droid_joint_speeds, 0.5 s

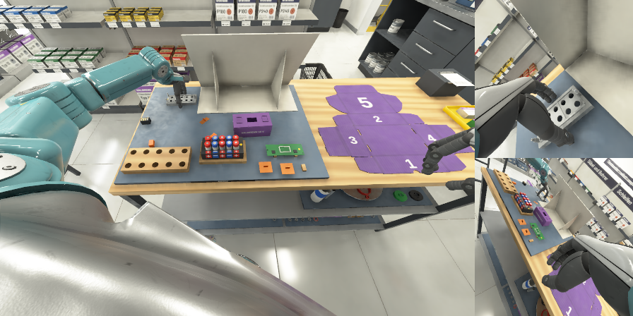R joints 74 64 -45 119 94 -78 -3, 444 -227 210, 0 0 -100, 57 82 0, 22, tips 15 28 124, 23 65 125, 6 65 125. L joints 61 63 -55 72 50 -57 44, 579 547 27, 0 0 -100, -86 -52 0, 78, tips 15 0 125, 23 -93 126, 6 -94 126. Torso joints 293. Base. Camera 137 34 477, 50 27 -82, 47 -88 0

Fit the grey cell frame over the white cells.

[0.00, 0.00, 0.00, 0.00, 0.00, 0.00, 0.00, 0.77, 0.000, 0.000, 0.000, 0.000, 0.000, 0.000, 0.000, 0.000, 0.000, 0.00, 0.00, 0.00, 0.00, 0.00, 0.00, 0.00, 0.32, 0.000, -0.008, 0.000, 0.000, 0.011, 0.000, 0.000, 0.013, 0.000, 0.000, 0.000, 0.000, 0.000]
